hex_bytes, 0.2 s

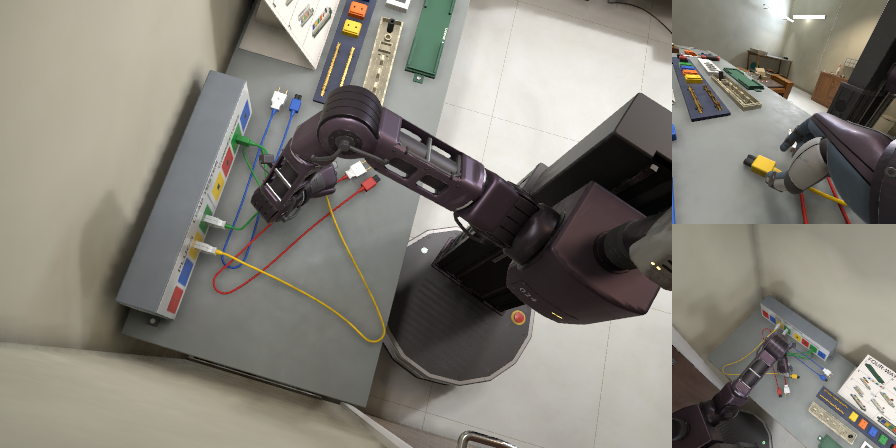R 33 1056 424, 2 87 50, 95 -17 24, 19, tips 13 18 104, 13 62 105, 5 36 62, -8 34 55, -18 33 50. Base. Camera 1915, 6 96 27, 100 -6 0

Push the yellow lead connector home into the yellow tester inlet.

7FE7F88AE7F18047EDC46800800800800800800800800800800800800800800800800800800
